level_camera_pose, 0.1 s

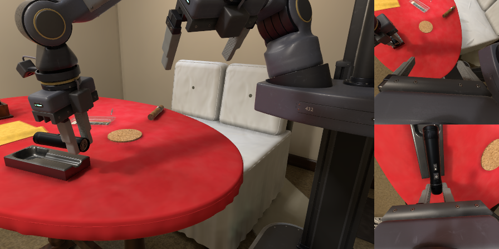R -211 193 456, 6 98 18, 34 -19 92, 28. L 22 22 436, -24 75 62, 88 -10 47, 110. Camera 267, 1 32 95, 100 -2 0
R447548364506598518534481592028 L505505359476575562588490547110

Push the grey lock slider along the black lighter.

R447555364506598518533481592001
